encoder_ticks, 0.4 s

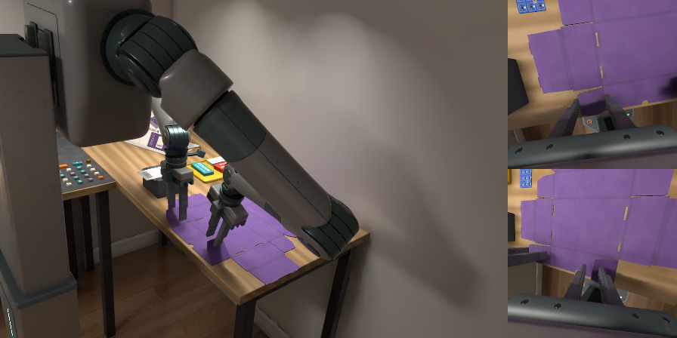R joints 38 39 -87 122 42 -67 84, 351 -64 55, 0 34 -94, 0 -94 -34, 30. L joints 62 35 -119 122 42 -65 102, 351 145 33, 0 -7 -100, 0 -100 7, 60. Torso joints 927. Base. Camera -283 -891 766, 62 67 -42, 76 -64 10
2483,2490,1059,3441,2528,1286,3000,30,2756,2451,695,3433,2531,1310,3209,60,927,0,0,2048

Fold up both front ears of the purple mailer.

2451,2486,1061,3384,2520,1375,2959,30,2772,2484,721,3480,2538,1373,3202,50,927,0,0,2048
